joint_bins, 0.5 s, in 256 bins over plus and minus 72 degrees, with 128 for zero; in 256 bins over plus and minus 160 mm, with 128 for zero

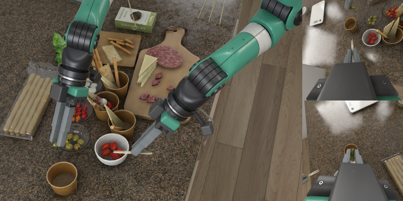R joints -28 -10 96 -10 -49 34, 336 -56 1053, 60 17 -78, 3 -98 -20, 14. L joints -9 -28 111 20 -49 -63, 236 100 1054, 51 -34 -79, -80 -52 -29, 6. Torso joints 598. Base. Camera 689 519 1945, -50 -42 -76, -65 76 1

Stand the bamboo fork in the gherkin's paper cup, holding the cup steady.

128 128 128 128 128 128 36 128 128 128 128 128 128 17 128 152 135 130
